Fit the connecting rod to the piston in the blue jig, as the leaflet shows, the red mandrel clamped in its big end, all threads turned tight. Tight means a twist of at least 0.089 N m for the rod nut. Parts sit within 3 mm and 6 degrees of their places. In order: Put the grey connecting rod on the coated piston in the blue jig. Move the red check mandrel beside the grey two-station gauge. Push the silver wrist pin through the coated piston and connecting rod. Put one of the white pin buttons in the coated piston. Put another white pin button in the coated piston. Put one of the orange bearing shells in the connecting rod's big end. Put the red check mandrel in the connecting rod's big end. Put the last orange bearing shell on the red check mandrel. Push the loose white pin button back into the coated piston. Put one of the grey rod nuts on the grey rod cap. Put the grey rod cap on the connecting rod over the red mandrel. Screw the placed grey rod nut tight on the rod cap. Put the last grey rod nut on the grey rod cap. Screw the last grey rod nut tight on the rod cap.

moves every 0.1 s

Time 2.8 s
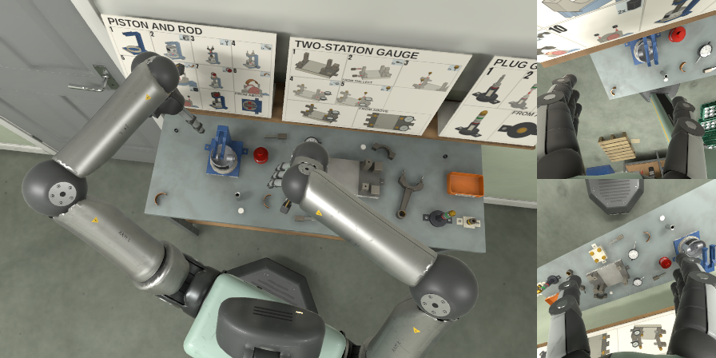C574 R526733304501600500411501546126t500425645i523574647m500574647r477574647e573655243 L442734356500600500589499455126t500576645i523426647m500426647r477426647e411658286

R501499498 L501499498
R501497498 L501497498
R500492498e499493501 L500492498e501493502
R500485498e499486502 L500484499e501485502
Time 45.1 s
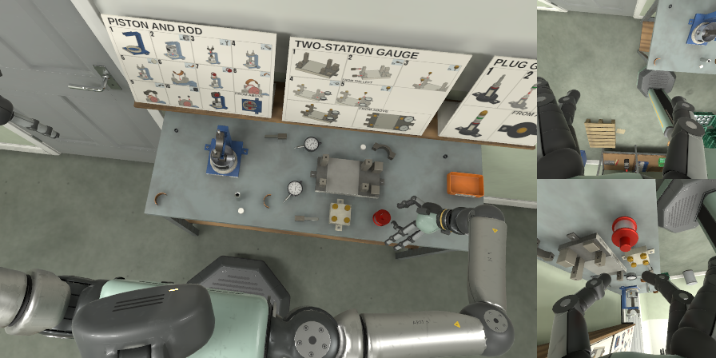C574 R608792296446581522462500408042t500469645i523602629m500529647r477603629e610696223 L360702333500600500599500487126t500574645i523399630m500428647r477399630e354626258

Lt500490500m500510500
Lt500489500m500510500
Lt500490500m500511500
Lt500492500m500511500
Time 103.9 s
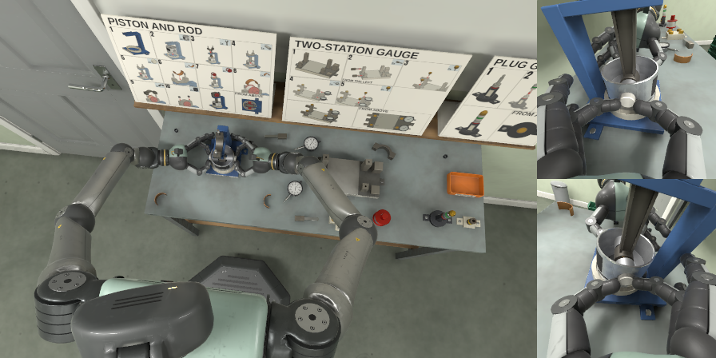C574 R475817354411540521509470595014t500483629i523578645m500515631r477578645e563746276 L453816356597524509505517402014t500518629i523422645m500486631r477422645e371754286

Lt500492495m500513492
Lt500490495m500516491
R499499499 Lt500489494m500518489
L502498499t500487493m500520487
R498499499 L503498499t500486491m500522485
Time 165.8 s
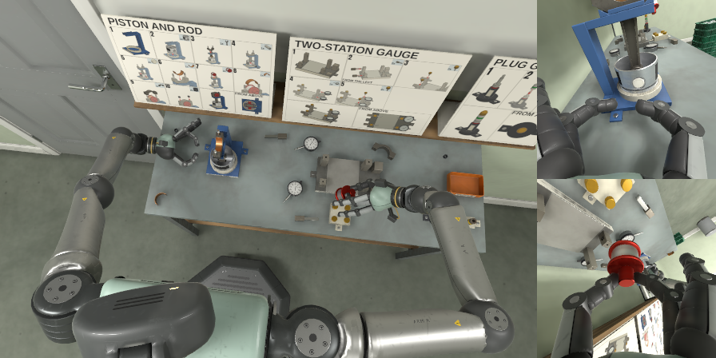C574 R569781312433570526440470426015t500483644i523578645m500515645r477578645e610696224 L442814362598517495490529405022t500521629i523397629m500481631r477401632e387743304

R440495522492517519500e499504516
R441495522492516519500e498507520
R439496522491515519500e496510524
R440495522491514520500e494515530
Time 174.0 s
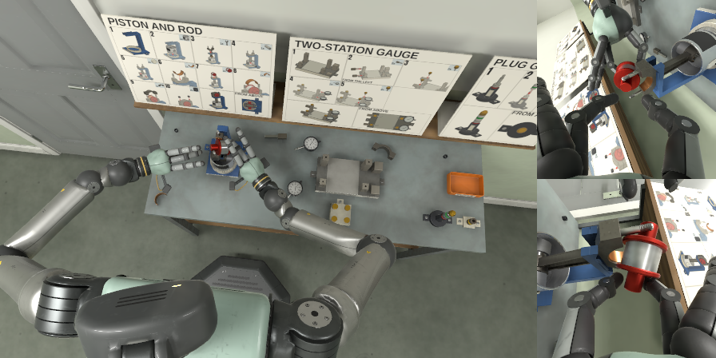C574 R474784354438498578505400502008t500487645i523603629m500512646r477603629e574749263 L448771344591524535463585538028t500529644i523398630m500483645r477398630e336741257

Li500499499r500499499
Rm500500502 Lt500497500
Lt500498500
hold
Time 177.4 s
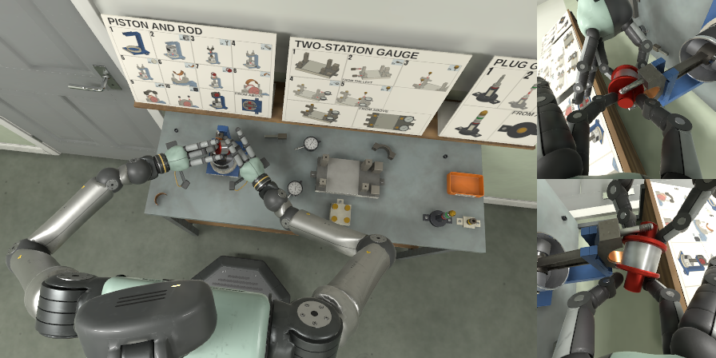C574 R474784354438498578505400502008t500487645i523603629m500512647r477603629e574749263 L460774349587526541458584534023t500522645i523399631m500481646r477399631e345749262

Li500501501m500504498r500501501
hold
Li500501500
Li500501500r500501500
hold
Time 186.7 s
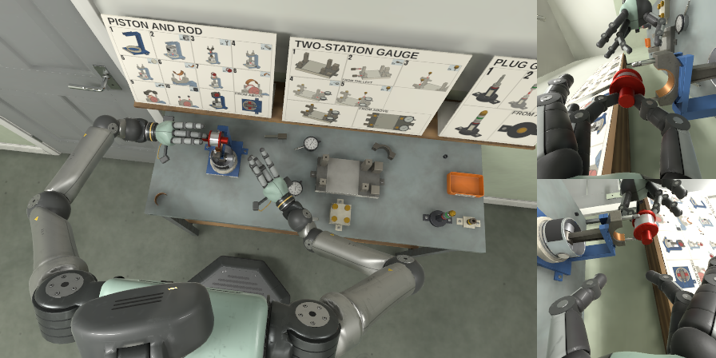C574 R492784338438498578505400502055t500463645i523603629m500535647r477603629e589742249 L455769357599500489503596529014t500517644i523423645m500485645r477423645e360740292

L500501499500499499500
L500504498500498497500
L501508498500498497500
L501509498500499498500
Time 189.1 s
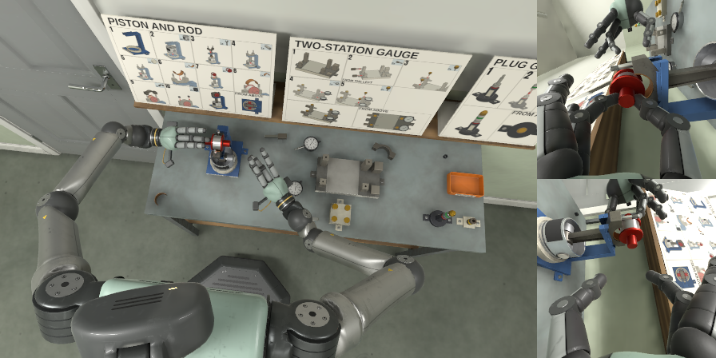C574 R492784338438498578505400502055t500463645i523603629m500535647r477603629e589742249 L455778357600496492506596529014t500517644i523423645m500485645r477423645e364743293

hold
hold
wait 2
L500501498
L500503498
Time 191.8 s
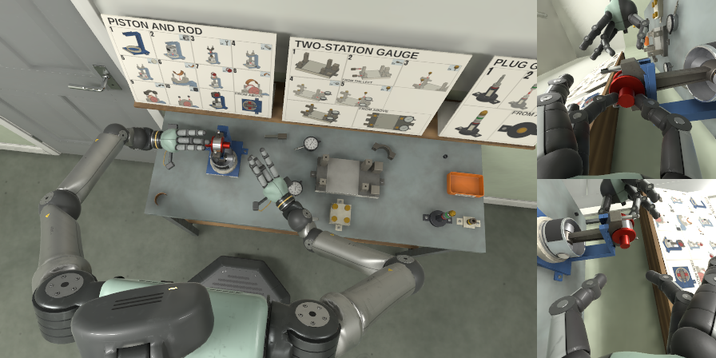C574 R492784338438498578505400502055t500463645i523603629m500535647r477603629e589742249 L455782356600496492506596528019t500519644i523423645m500482646r477423645e365743294

Lt500504500m500496500
Lt500505500
Lt500504500
Lt500502500i500490495m500498500r500490495
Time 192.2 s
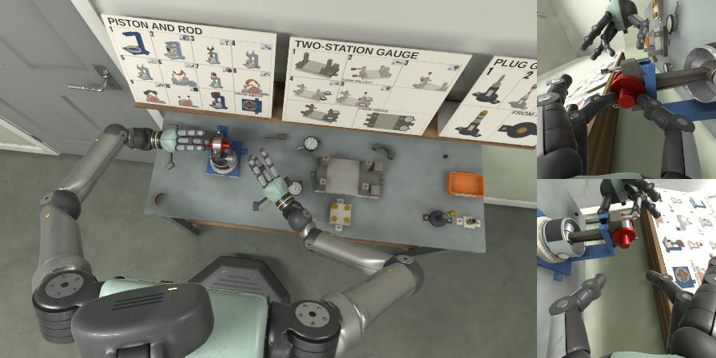C574 R492784338438498578505400502055t500463645i523603629m500535647r477603629e589742249 L455782356600496492506596528027t500523644i523421644m500479646r477421644e365743294

Lr500489494
Li500487493m500499500r500488493
Lt500501500i500488492m500499500r500488492
Lt500501501i500489492r500488492
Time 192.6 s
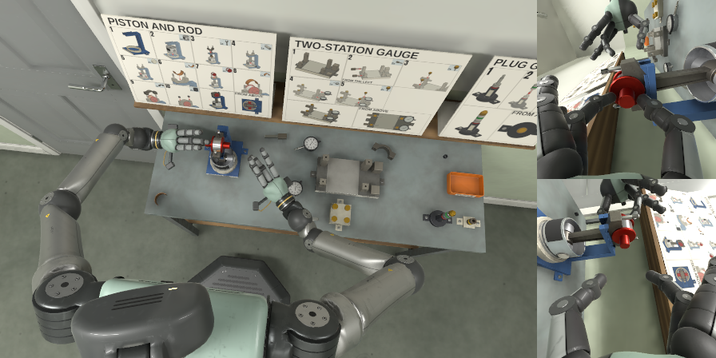C574 R492784338438498578505400502055t500463645i523603629m500535647r477603629e589742249 L455782356600496492506596528028t500524644i523406636m500478646r477406636e365743294

Li500491493
Li500494495m500499501r500494495
L497499499i500496497m500499500
L491499500r500498498
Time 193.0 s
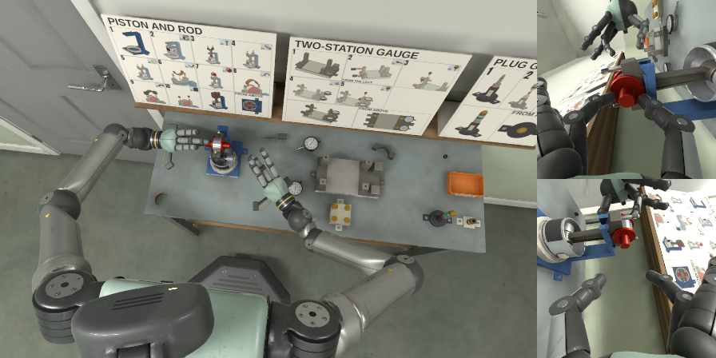C574 R492784338438498578505400502055t500463645i523603629m500535647r477603629e589742249 L454782357600496492506596528030t500525645i523398630m500477647r477401632e365743294

L483499501r500496496
L477499501r500496496
L476499502
L480499501r500497498
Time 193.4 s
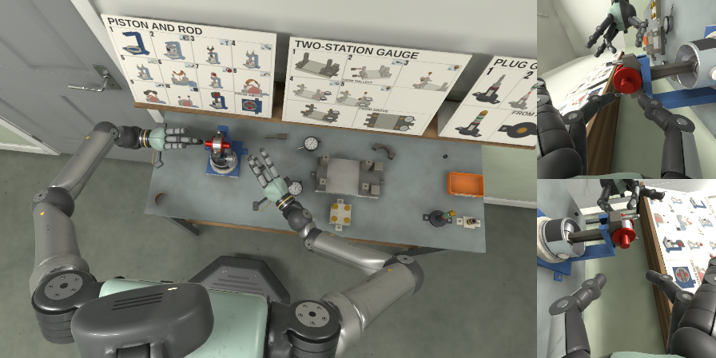C574 R492784338438498578505400502055t500463645i523603629m500535647r477603629e589742249 L445782358600496492506596528030t500525645i523398630m500477646r477401632e363740295

L488499500
Lr500496497
Lr500498498
hold
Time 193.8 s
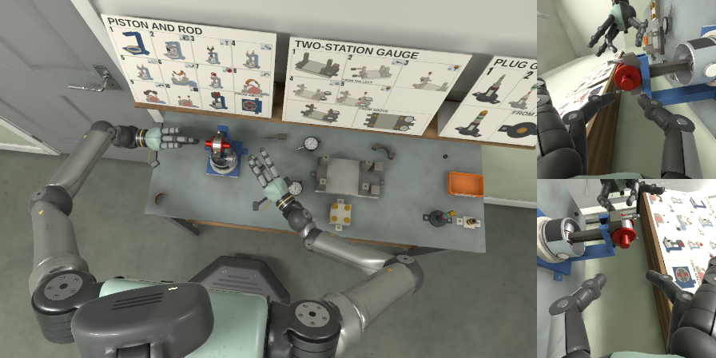C574 R492784338438498578505400502055t500463645i523603629m500535647r477603629e589742249 L443782358600496492506596528030t500525645i523398630m500477646r477398630e362738295

Li500499499
Lr500498498
hold
Lt500503501m500497501
Lt500515504m500485504
Lt500529504m500467504
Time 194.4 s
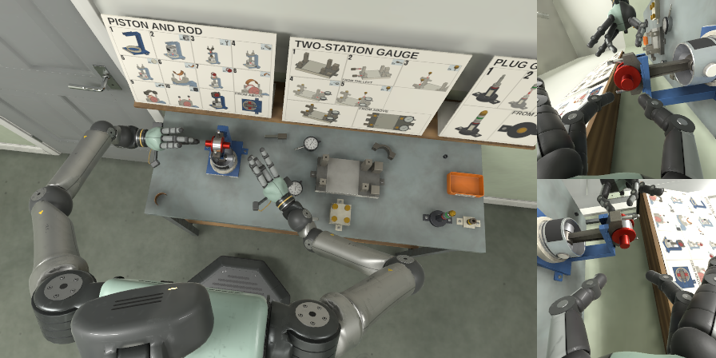C574 R492784338438498578505400502055t500463645i523603629m500535647r477603629e589742249 L443782358600496492506596528037t500528646i523397629m500473648r477399631e362738295

Lt500541501m500458500
Lt500538497m500463496
hold
hold
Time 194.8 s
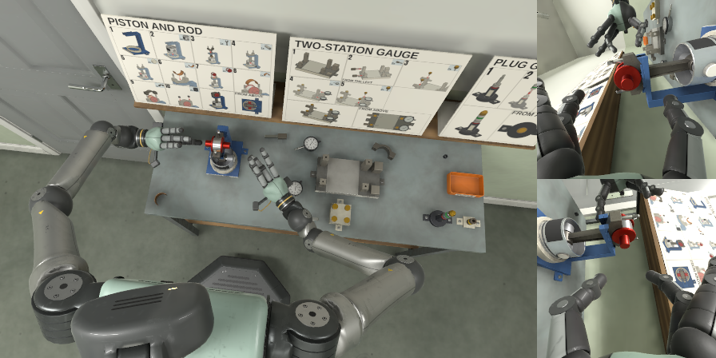C574 R492784338438498578505400502055t500463645i523603629m500535647r477603629e589742249 L443782358600496492506596528114t500564648i523397629m500433648r477399631e362738295

Lt500510497m500496499
Lt500506498
Lt500503499
L498500496498500503500t500492500m500505500r500498498
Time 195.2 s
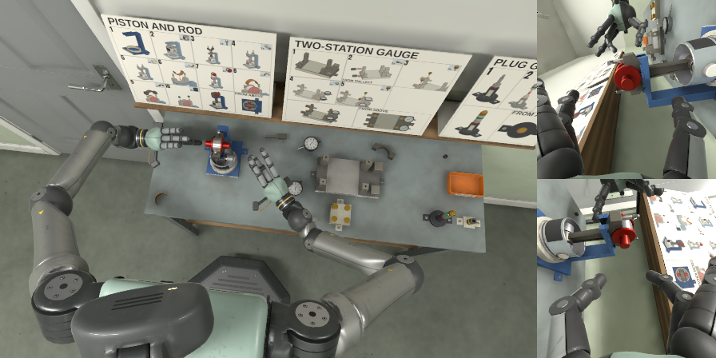C574 R492784338438498578505400502055t500463645i523603629m500535647r477603629e589742249 L443782358600496492506596528126t500575645i523397629m500426646r477399631e362738295

L494503493495500507500t500488500m500508500
L489506488490500513500t500488500m500511500
L486510483486499519500t500491500m500511500r500498498
L484512480484498523500t500493500m500511500
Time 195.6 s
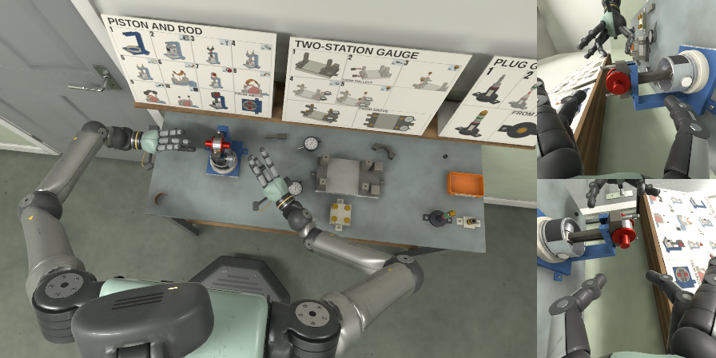C574 R492784338437498578505400502055t500463645i523603629m500535647r477603629e589742249 L438786354599514492488598515108t500563645i523397629m500437647r477399631e355737290

L483512479483497524500t500494500m500511500
L483512479483495524500t500495499m500511500
L483513479484493524500t500494499m500511500
L483513479484492524500t500493499m500512496
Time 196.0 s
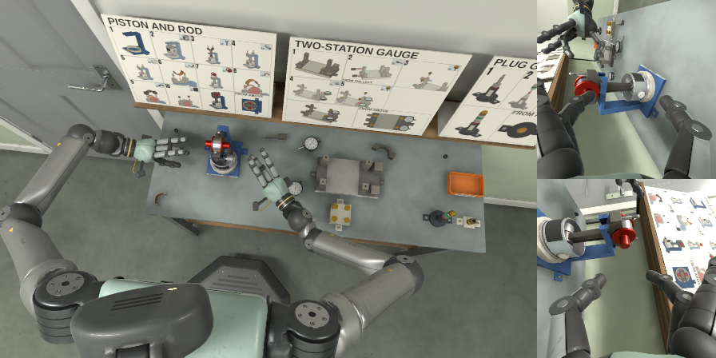C574 R492784338437498578505400502055t500463645i523603629m500535647r477603629e589742249 L431792345588546491453587488089t500557645i523397629m500450647r477400631e345734282

L484513479485491524500t500492500m500512492
L484513480486489524500t500492500m500510490
L484513480488488524500t500491498m500505493
L484513479489487524500t500491495m500503494
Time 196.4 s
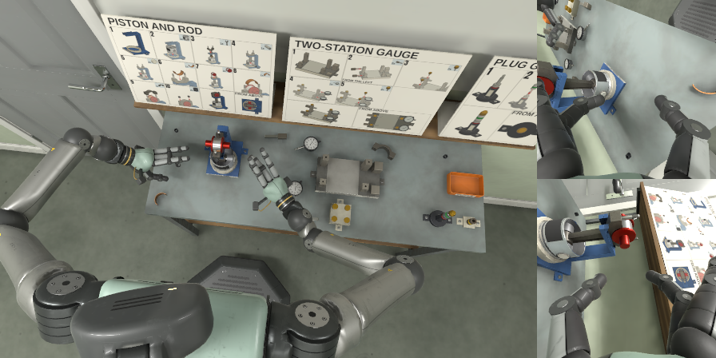C574 R492784338438498578505400502055t500463645i523603629m500535647r477603629e589742249 L423799337568573491430561462067t500548645i523397629m500464637r477400631e340730279

L485513479490485525500t500491492e498493502
L485513480491484525500t500493492e501495505
L485514480493484524500t500495493e503495509
L485514480495483524500t500497494e504491513
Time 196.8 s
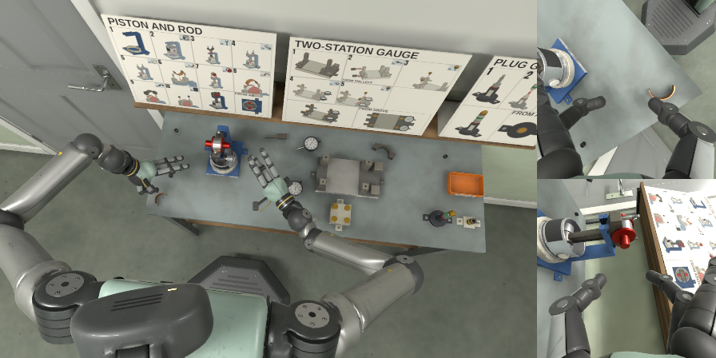C574 R492784338438498578505400502055t500463645i523603629m500535647r477603629e589742249 L416805329542590493425531441056t500539637i523397629m500465634r477400631e339727280

L485514480496483524500t500498498i500501501m500502499e507489518
L487512482497485520500t500498502i500503503m500508498r500499499e510491519
L490509486499488516500t500501500i500501500m500500501r500498498e510495516
L494505491500492510500t500500499m500498501r500497497e508496512
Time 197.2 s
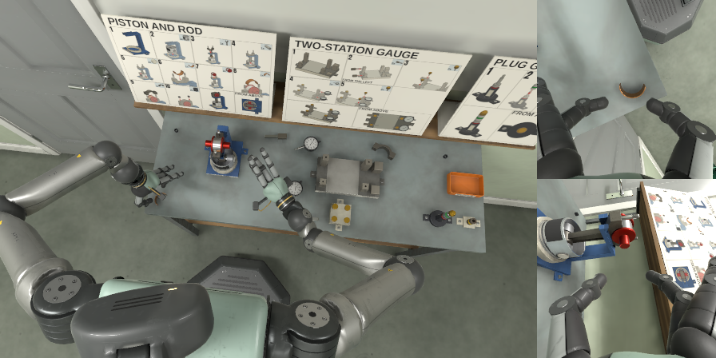C574 R492784338438498578505400502055t500463645i523603629m500535647r477603629e589741249 L409812322513599494436504423049t500536634i523398630m500469633r477400632e342723286

L498502496
L499500498500500501500i500496496
Li500496496
Li500496496
Li500496496
Li500496496
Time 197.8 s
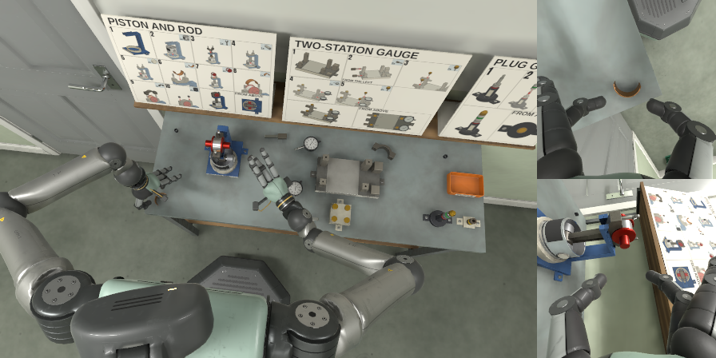C574 R492784338438498578505400502055t500463645i523603629m500535647r477603629e589742249 L408813320507600495439500421052t500536633i523401633m500466634r477400632e343722288

L501502499i500496496
L501508498
L501514498e504499505
L501517498
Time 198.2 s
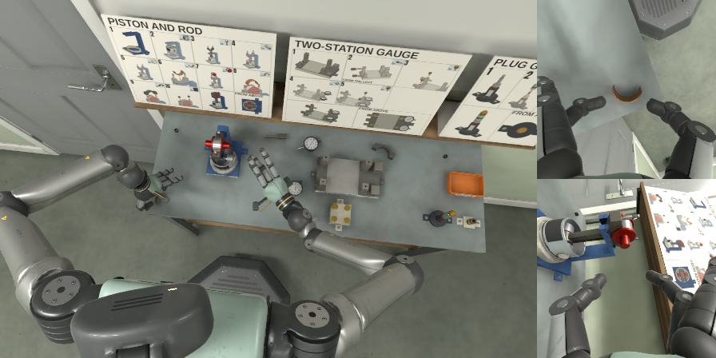C574 R492784338438498578505400502055t500463645i523603629m500535647r477603629e589742249 L408816320507600495439500421052t500536633i523402633m500466634r477400632e344723288

L501517499i500496496
L502516497
L502514498
L501512498
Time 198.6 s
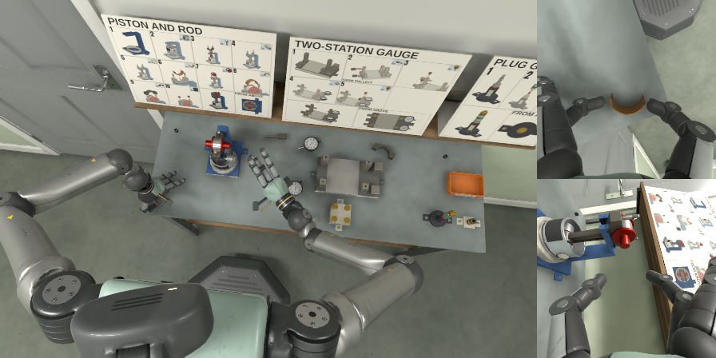C574 R492784338438498578505400502055t500463645i523603629m500535647r477603629e589741249 L409824319507600495439500421052t500536633i523402633m500466634r477400632e345725289

L500508499500500500500i500496496
hold
L500500499i500494494
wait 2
Li500496496
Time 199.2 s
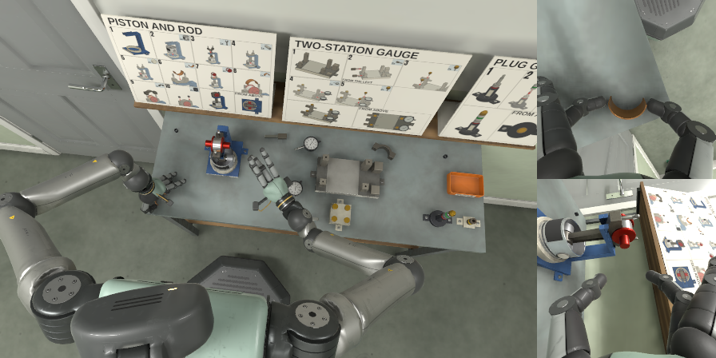C574 R492784338438498578505400502055t500463645i523603629m500535647r477603629e589741249 L409826319507600494439500421052t500536633i523401632m500466634r477400632e346726288

L499500499500501500500
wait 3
Lt500497496i500496496m500503496r500497497
Lt500495496m500505496
hold
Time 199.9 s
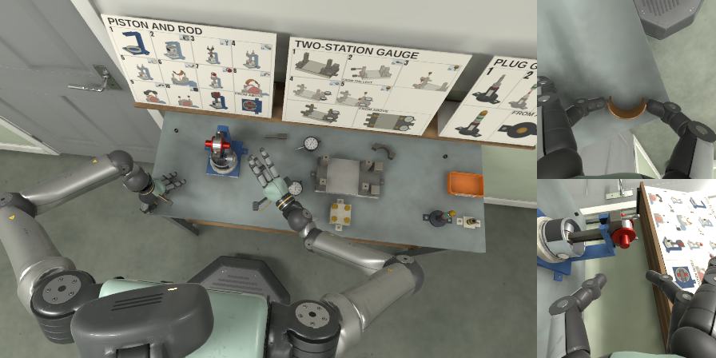C574 R492784338438498578505400502055t500463645i523603629m500535647r477603629e589741249 L409826319507600494438500421048t500534630i523402633m500468631r477401632e346726288

Lm500504499
Lt500501501m500503499r500497497
Lt500498501i500498498m500507498r500499499
Lt500495500i500502501m500510496r500503502
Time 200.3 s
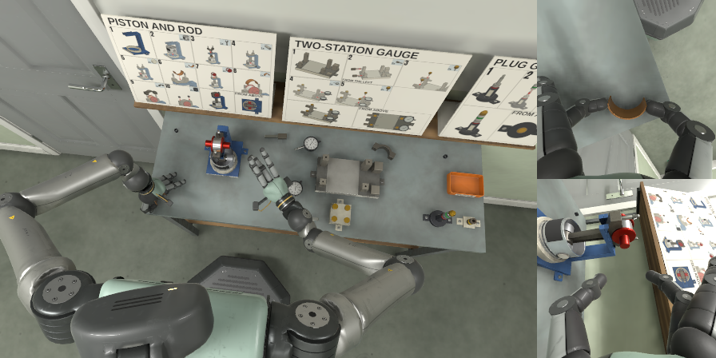C574 R492784338438498578505400502055t500463645i523603629m500535647r477603629e589741249 L409826319507600494438500421045t500533630i523402633m500470630r477401633e346726288

Li500505504m500509497r500505504
Lt500493496i500505504m500509497r500506504
Li500503502r500504503
Li500502501
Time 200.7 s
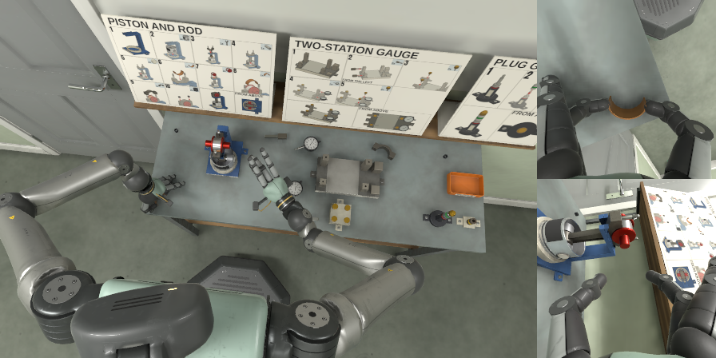C574 R492784338438498578505400502055t500463645i523603629m500535647r477603629e589741249 L409826319507600494438500421043t500532630i523409638m500472630r477409639e346726288

Lt500494498i500502501r500501500
Li500503502
Li500505503
hold
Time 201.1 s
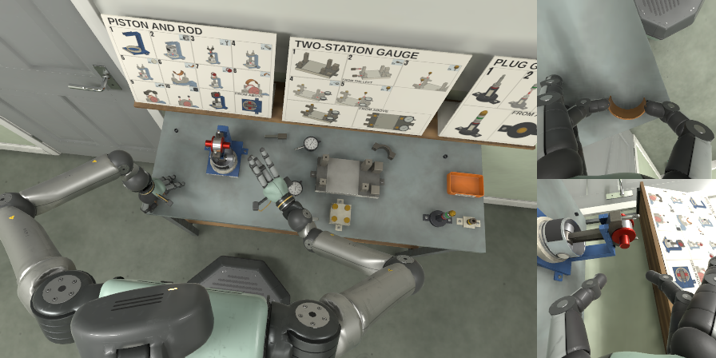C574 R492784338438498578505400502055t500463645i523603629m500535647r477603629e589741249 L409826319507600495438500421043t500532629i523412641m500471630r477412641e346726288

L500500498500500501500
Li500503501r500499499
hold
L500497499i500503501
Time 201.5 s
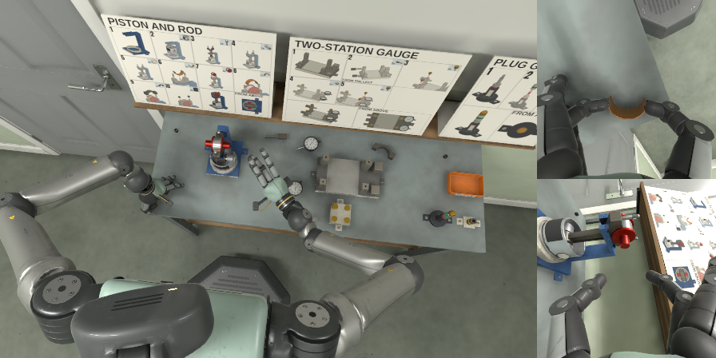C574 R492784338438498578505400502055t500463645i523603629m500535647r477603629e589741249 L409826319507600495438500421043t500532629i523417643m500471630r477413641e346726288

L500491499i500504502
L500483500
L499476500i500504502
L499475500e496486504
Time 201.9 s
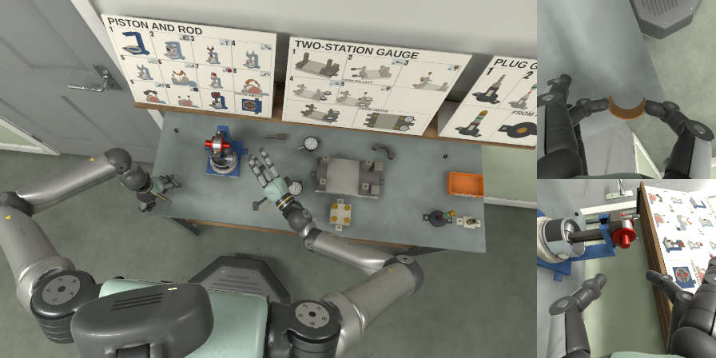C574 R492784338438498578505400502055t500463645i523603629m500535647r477603629e589742249 L409820319506600495438500421043t500532629i523421645m500471630r477416643e344724288

L500479500e498484506
L500486500e499488505
L500494499e500494503
hold
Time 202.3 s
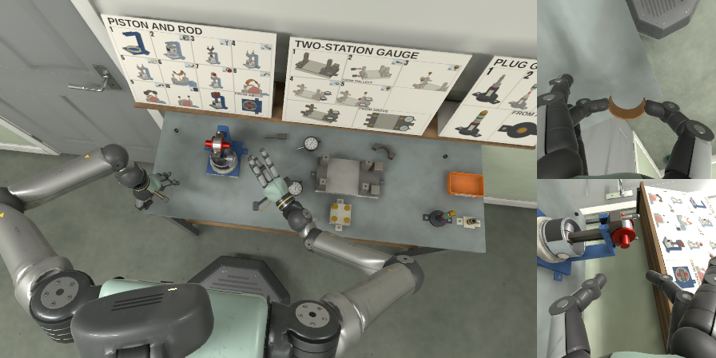C574 R492784338438498578505400502055t500463645i523603629m500535647r477603629e589741249 L408814319506600495438500421043t500532629i523422645m500471630r477416643e343719290

hold
hold
L503495502500505496500
L507491506500512492500
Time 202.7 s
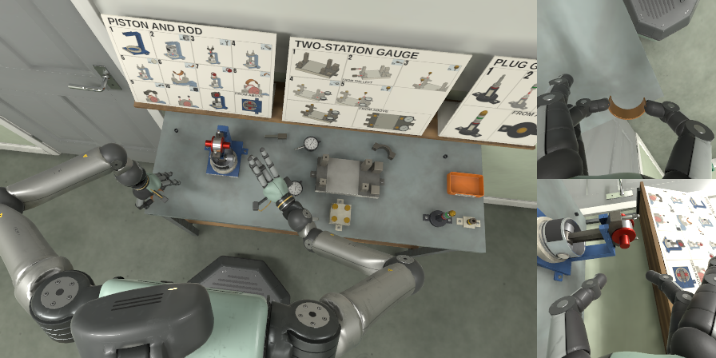C574 R492784338438498578505400502055t500463645i523603629m500535647r477603629e589741249 L409813320510599494434502425043t500532629i523422645m500471630r477416643e343718290

L511487509502518489500
L514483511503523485500
L516481513504525483500
L516482513505525483500
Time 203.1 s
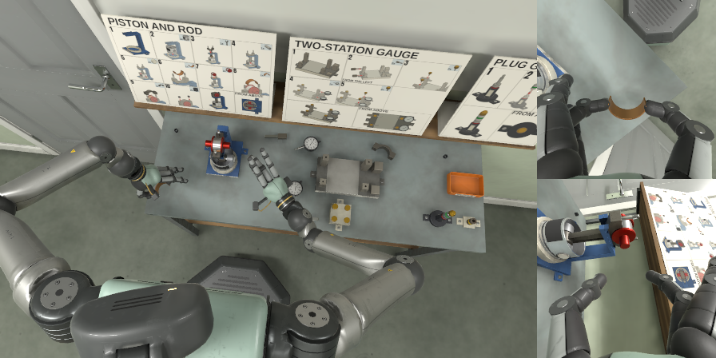C574 R492784338438498578505400502055t500463645i523603629m500535647r477603629e589741249 L416806325529595492415522452043t500532629i523422645m500471630r477416643e340716288

L515482514507525483500
L515482513508524483500
L516482513510523482500
L517481513512523482500
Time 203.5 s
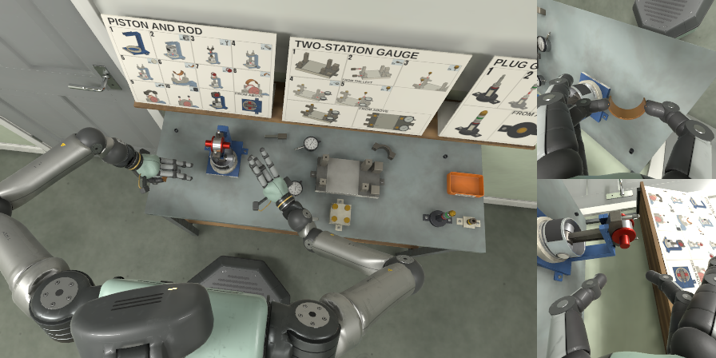C574 R492784338438498578505400502055t500463645i523603629m500535647r477603629e589741249 L423798332550586490414549489043t500532629i523422645m500471630r477416643e339714287

L516482512512522482500
L516482513513521482500
L516483513515519482500e502498504
L516482513517519482500
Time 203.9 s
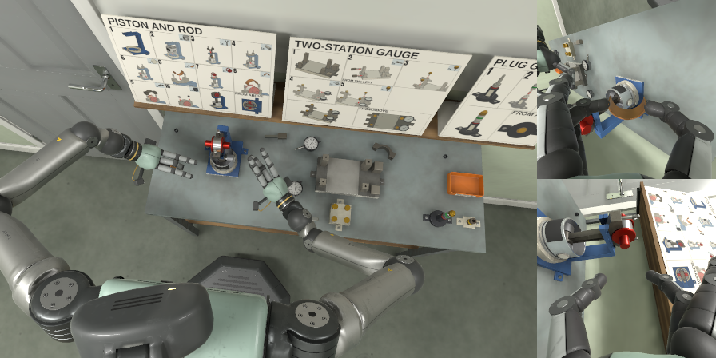C574 R492784338438498578505400502055t500463645i523603629m500535647r477603629e589742249 L431790338568572488432569526043t500532629i523422645m500471630r477416643e339714287

L516482512518518482500
L516482512518517482500
L516483512519515482500
L517482513520514481500
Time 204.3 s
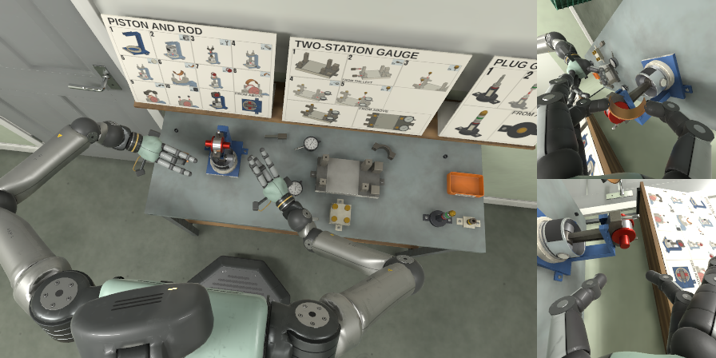C574 R492784338438498578505400502055t500463645i523603629m500535647r477603629e589742249 L437783343581557487459572557043t500532629i523422645m500471630r477416643e341715289

L517483512521513481500
L517483513522511482500
L517484512523510482500
L518485511523509482500
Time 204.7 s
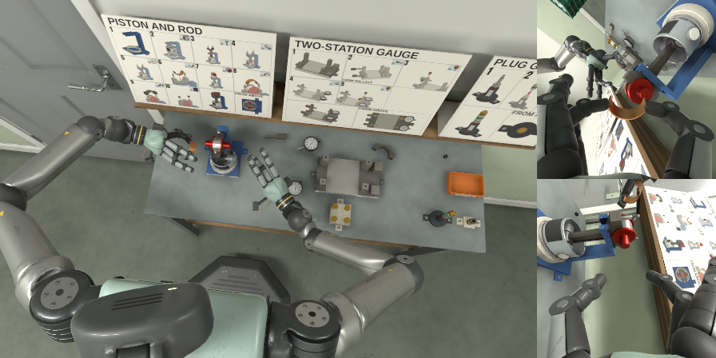C574 R492784338438498578505400502055t500463645i523603629m500535647r477603629e589742249 L446774349593534486494552585043t500532629i523422645m500471630r477416643e345718292

L520489510524507481500
L523492509524505481500
L525497508524504482500
L525499507523503483500
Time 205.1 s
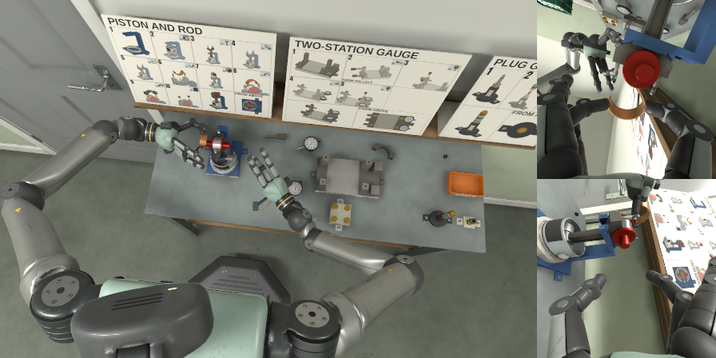C574 R492784338438498578505400502055t500463645i523603629m500535647r477603629e589742249 L456771354598512486511518598043t500532629i523422645m500471630r477416643e351725295

L521500504519501486500
L516500502514500489500
L508500500507500494500
hold
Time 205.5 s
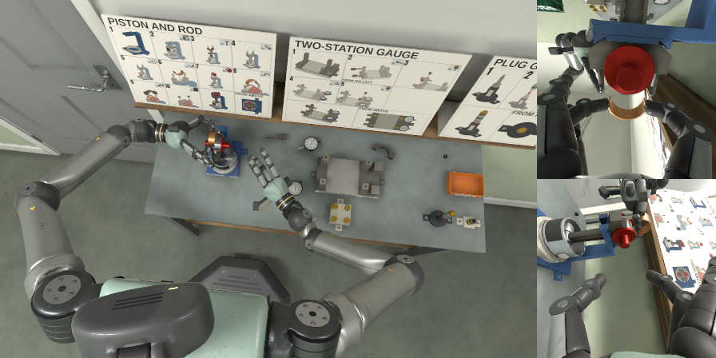C574 R492784338438498578505400502055t500463645i523603629m500535647r477603629e589742249 L462771355599501487513499599043t500532629i523422645m500471630r477416643e357731296

hold
L502502499501500501500
L505505498503501502500
L505507498
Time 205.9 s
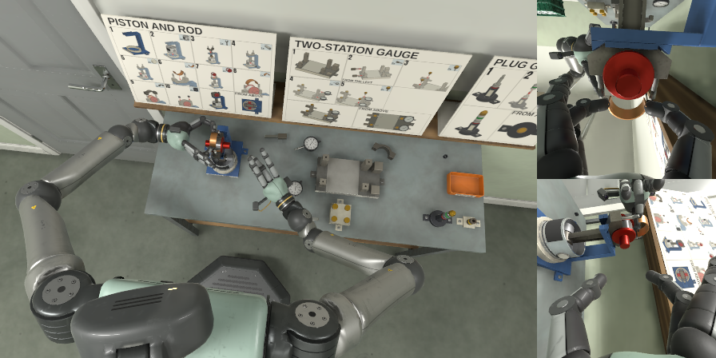C574 R492784338438498578505400502055t500463645i523603629m500535647r477603629e589742249 L463773355599502486514497599043t500532629i523422645m500471630r477416643e358731297

L503507498
L502507498501500500500
L502506498
hold
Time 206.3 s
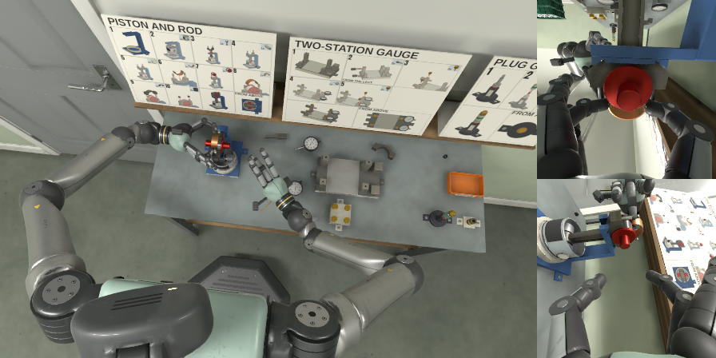C574 R492784338438498578505400502055t500463645i523603629m500535647r477603629e589742249 L463776354599503486514496599043t500532629i523422645m500471630r477416643e359732297

hold
L502499499
hold
hold
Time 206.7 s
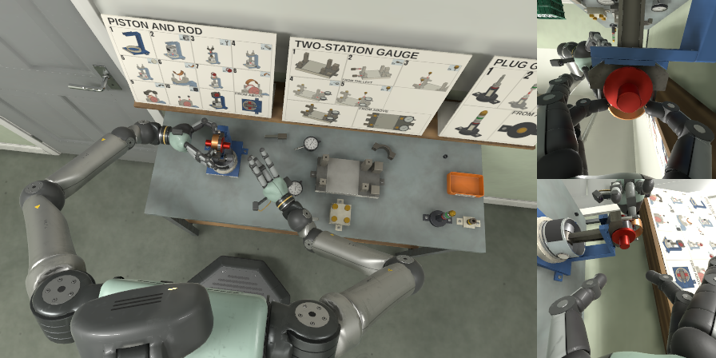C574 R492784338438498578505400502055t500463645i523603629m500535647r477603629e589742249 L464776355599503486514496599043t500532628i523422645m500471630r477416643e360732297

hold
hold
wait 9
L502500499499501499500
L502501499499501498500
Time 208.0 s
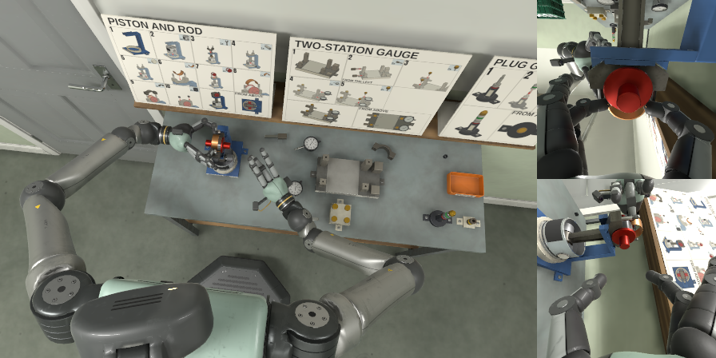C574 R492784338438498578505400502055t500463645i523603629m500535647r477603629e589742249 L464776355599502486514496599043t500532628i523422645m500471630r477416643e360733298

L503501498500500497500
L503500498500500497500
L503500498500500498500
hold
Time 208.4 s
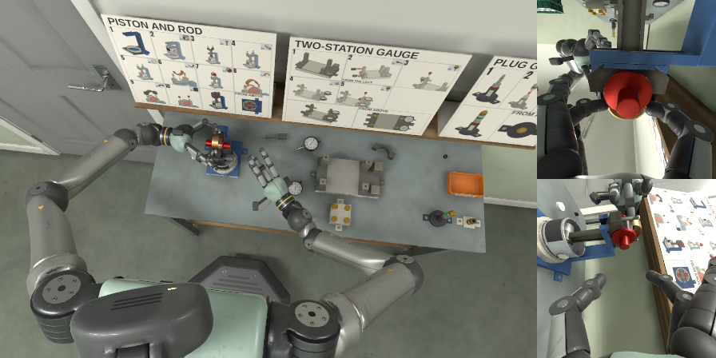C574 R492784338438498578505400502055t500463645i523603629m500535647r477603629e589742249 L464777355599498486514496599043t500532628i523422645m500471630r477416643e361735297

hold
hold
hold
hold
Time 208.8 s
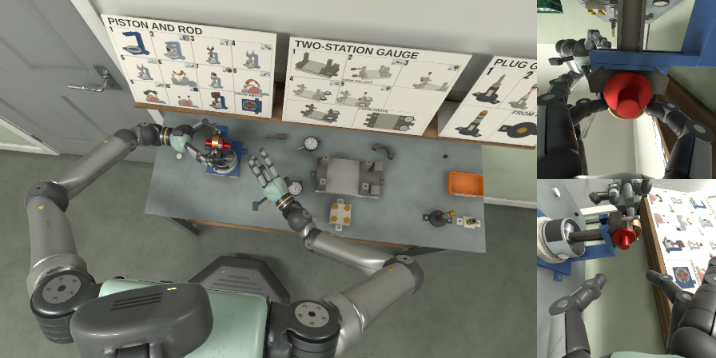C574 R492784338438498578505400502055t500463645i523603629m500535647r477603629e589742249 L464777355599498486514496599043t500532628i523422645m500471630r477416643e361735297

hold
L502499499
L500498499
L498497499
